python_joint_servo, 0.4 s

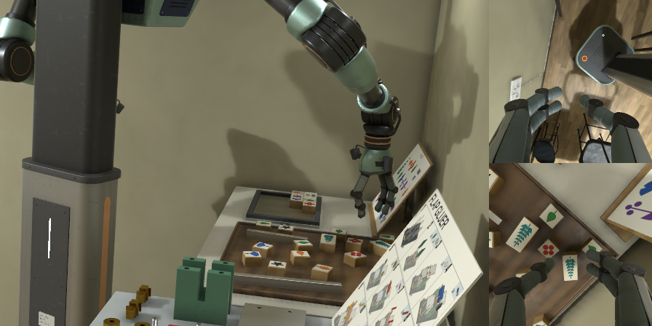R joints -28 60 92 57 -60 28, 314 -538 99, 6 -3 -100, 91 -41 7, 46, tips 0 -32 146, 12 31 147, -12 31 147. L joints -36 -3 129 -3 -93 33, 220 229 119, 0 0 -100, -82 -58 0, 25, tips 0 22 145, 12 -21 146, -12 -21 146. Torso joints 894. Base. Camera -1356 -1098 560, 86 47 -21, 49 -87 9
right.servo_j([-0.486, 1.054, 1.613, 1.001, -1.043, 0.486])
right.gripper.move(0.046)
right.move_thumb(0.000, -0.032, 0.146)
right.move_index(0.012, 0.031, 0.147)
right.move_middle(-0.012, 0.031, 0.147)
left.servo_j([-0.636, -0.059, 2.255, -0.050, -1.620, 0.576])
left.gripper.move(0.025)
left.move_thumb(0.000, 0.022, 0.145)
left.move_index(0.012, -0.021, 0.146)
left.move_middle(-0.012, -0.021, 0.146)
torso.move(0.894)
base.move(0.000, 0.000, 0.000)

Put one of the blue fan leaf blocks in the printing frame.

right.servo_j([-0.842, 1.322, 1.438, 1.469, -0.667, 0.049])
right.gripper.move(0.047)
right.move_thumb(0.000, -0.033, 0.146)
left.gripper.move(0.026)
left.move_thumb(0.000, 0.023, 0.145)
